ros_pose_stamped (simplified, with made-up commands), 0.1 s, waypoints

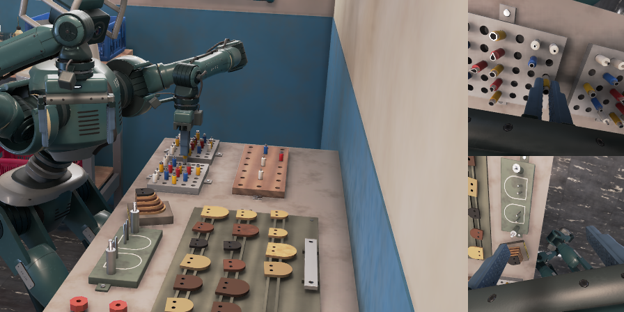R 397 -398 247, 0 0 -100, -71 -71 0, 110. L 311 117 60, -1 0 -100, -38 92 0, 10. Base. Camera 1211 -1290 640, -44 83 -33, 88 48 4
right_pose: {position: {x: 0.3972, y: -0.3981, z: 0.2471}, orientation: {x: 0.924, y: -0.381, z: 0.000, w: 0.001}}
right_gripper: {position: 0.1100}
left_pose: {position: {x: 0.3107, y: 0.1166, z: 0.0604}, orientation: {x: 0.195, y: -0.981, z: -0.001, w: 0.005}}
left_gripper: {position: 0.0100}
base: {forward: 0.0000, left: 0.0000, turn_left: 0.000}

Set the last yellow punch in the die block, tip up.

right_pose: {position: {x: 0.3979, y: -0.3977, z: 0.2470}, orientation: {x: 0.924, y: -0.382, z: 0.000, w: 0.001}}
left_pose: {position: {x: 0.3100, y: 0.1159, z: 0.0562}, orientation: {x: 0.195, y: -0.981, z: -0.003, w: 0.005}}
left_gripper: {position: 0.0070}
base: {forward: 0.0004, left: -0.0004, turn_left: 0.000}
